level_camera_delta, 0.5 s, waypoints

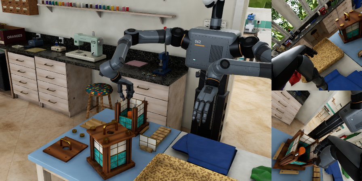R -36 600 1388, 14 98 -12, 80 -4 60, 14, tips 17 32 123, 25 62 125, 6 62 125, -13 41 66. L 324 542 1092, 0 100 1, 53 0 85, 96, tips 17 13 122, 29 -106 123, 6 -107 125, -18 -107 121. Base. Camera 824, 1 37 93, 100 -3 0

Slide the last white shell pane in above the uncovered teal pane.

R529481460500575502501t500500500i500500500m500500500r500500500 L501500500
